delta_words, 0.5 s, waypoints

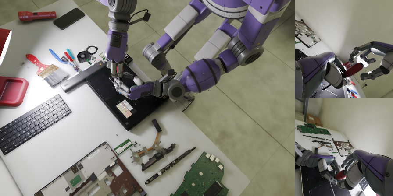R -51 627 438, -1 100 -3, -19 -3 -98, 40, tips 15 19 124, 24 74 125, 7 75 125, -10 39 65. L -57 681 434, -80 2 60, 60 5 80, 9, tips 16 -31 124, 21 -55 126, 4 -54 125, -9 -34 99. Base. Camera 788, 7 89 45, 100 -8 0

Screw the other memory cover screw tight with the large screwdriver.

R left 2 up 1 ccw 58 tipleft 1i500501500m500500500r500501501 L right 0 tipaway 0 close 1t500500501i500500500m500501499r500501499 B500499500
